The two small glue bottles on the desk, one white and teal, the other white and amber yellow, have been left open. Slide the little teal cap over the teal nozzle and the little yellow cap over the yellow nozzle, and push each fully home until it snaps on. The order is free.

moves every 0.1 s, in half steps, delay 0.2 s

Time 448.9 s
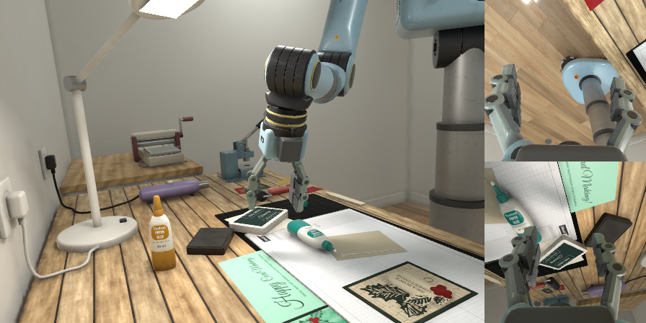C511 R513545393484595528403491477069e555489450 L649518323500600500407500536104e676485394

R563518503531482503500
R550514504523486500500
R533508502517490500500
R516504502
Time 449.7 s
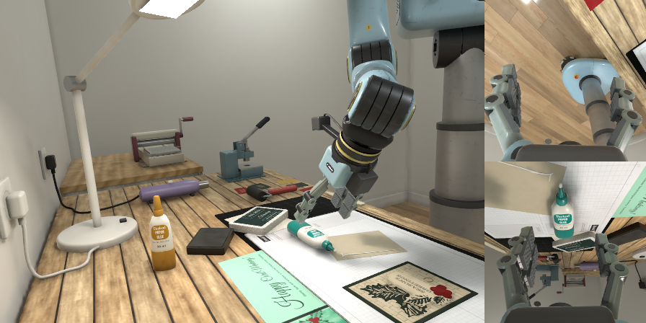C511 R532550394475581553410500457073e571486437 L649518323500600500407500536104e676485394

R495534524
R493542529
R490540526
R489536524
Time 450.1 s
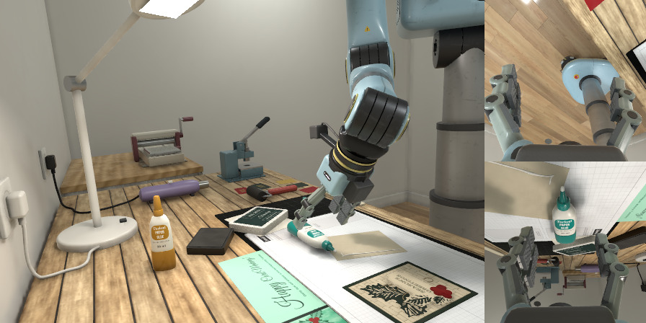C511 R531555397475581553409500457073e570487439 L649518323500600500407500536104e676485394

R490528520
R496516511
hold
hold
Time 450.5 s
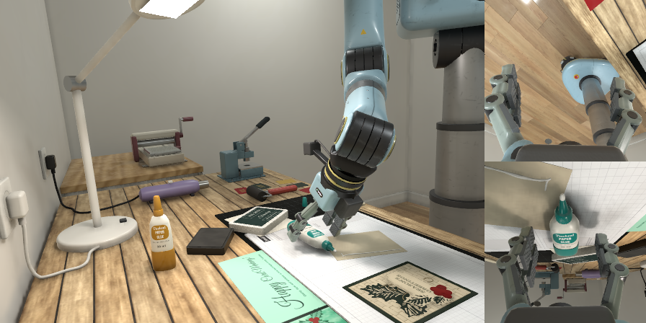C511 R529563402475581553409500458073e569488441 L649518323500600500407500536104e676485394

R500498500500500500462
hold
hold
hold
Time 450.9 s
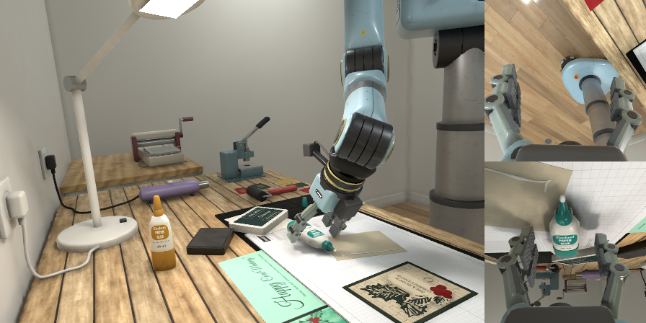C511 R529563402475581553409500457069e569488442 L649518323500600500407500536104e676485394

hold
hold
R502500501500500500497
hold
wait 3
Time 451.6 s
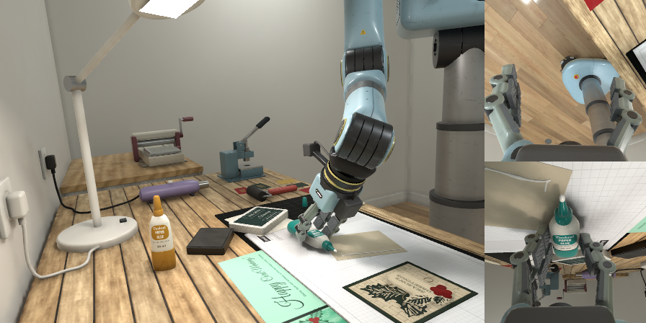C511 R529563402475581553409500457037e569488442 L649518323500600500407500536104e676485394

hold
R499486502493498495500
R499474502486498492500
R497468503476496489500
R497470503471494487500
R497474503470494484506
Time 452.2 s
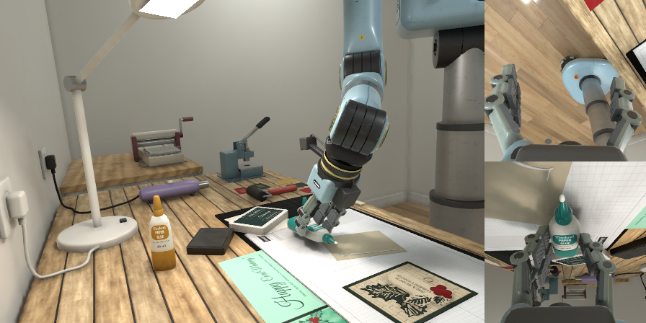C511 R529559402478586546410500456037e569490446 L649518323500600500407500536104e676485394

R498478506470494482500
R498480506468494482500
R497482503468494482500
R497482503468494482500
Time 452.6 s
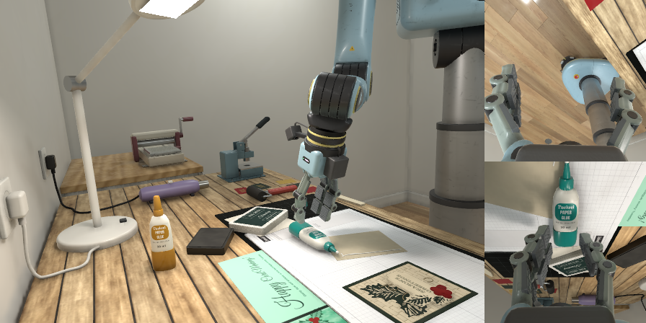C511 R529554402487596524412500452037e567494461 L649518323500600500407500536104e676485394

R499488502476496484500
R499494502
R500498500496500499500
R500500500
